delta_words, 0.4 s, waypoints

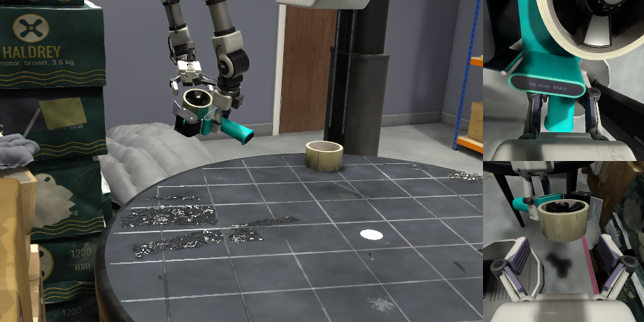R -135 350 1657, 22 45 -86, -96 -4 -27, 96. L -49 419 1551, -16 89 42, 43 -32 84, 38. Camera 1149, 1 32 95, 100 -3 0

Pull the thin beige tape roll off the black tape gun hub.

R right 6 down 15 near 29 L up 1 near 1 tipaway 0 close 9
